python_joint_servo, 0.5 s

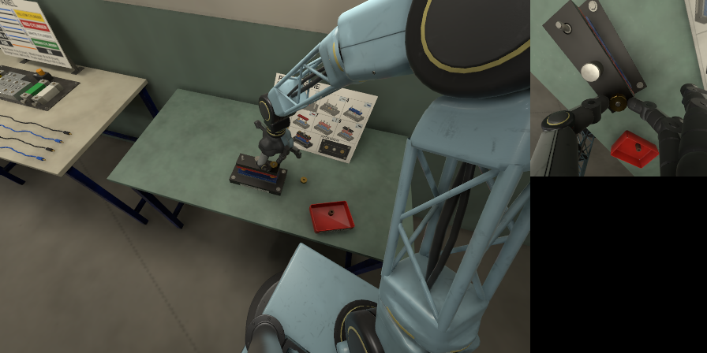R joints -40 26 15 116 -11 39 82, 408 455 144, 0 0 -100, 94 -35 0, 28, tips 0 -27 176, 30 103 173, 0 24 178, -30 102 173. Torso joints 486. Camera -3 239 821, 43 27 -86, 53 -85 0
arm.servo_j([-0.702, 0.461, 0.262, 2.031, -0.185, 0.673, 1.440])
arm.gripper.move(0.028)
arm.move_thumb(0.000, -0.027, 0.176)
arm.move_index(0.030, 0.103, 0.173)
arm.move_middle(0.000, 0.024, 0.178)
arm.move_ring(-0.030, 0.102, 0.173)
torso.move(0.486)

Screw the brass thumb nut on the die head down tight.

arm.servo_j([-0.513, 0.494, 0.494, 2.031, -0.353, 0.698, 0.611])
arm.gripper.move(0.035)
arm.move_thumb(0.000, -0.030, 0.176)
arm.move_index(0.030, 0.117, 0.164)
arm.move_middle(0.000, 0.027, 0.178)
arm.move_ring(-0.030, 0.118, 0.162)
